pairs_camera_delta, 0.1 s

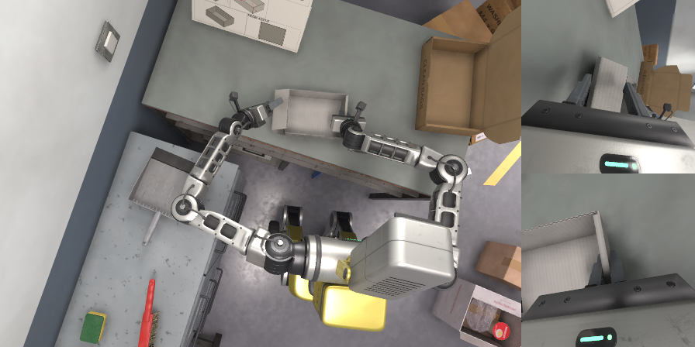R 305 -219 1250, 5 -52 85, 100 9 0, 9. L 44 -249 1196, 67 -50 55, 63 -1 -78, 58. Base. Camera 1256, 1 -7 -100

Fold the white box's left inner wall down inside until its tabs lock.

R: position x=+0 y=+0 z=+3 rotation rx=+0.7 ry=+0.1 rz=+0.0 grip=-2 | L: position x=+3 y=+0 z=+4 rotation rx=+0.0 ry=+0.0 rz=+0.1 | base forward=+0 left=+0 turn_left=+0.0
